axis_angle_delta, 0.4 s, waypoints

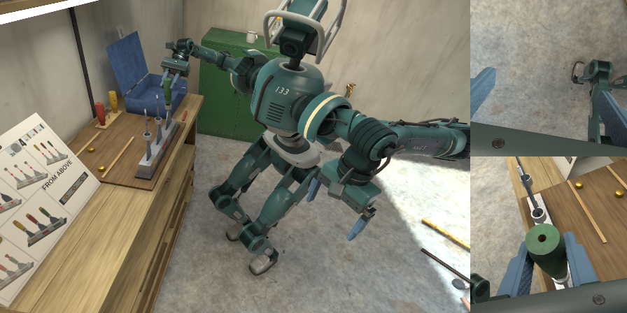R 367 -332 1012, 63 53 -57, 64 -77 -1, 33. L 310 471 1044, 0 0 -100, 0 -100 0, 110. Base. Camera 755 639 1481, -50 -61 -61, -82 55 13

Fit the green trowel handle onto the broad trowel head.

right position: -0.1 0.0 -2.1; rotation: -0.39 0.92 -0.08 0.2; gripper: 0.0
left position: 0.0 0.0 0.0
base: 0.0 0.0 0.0
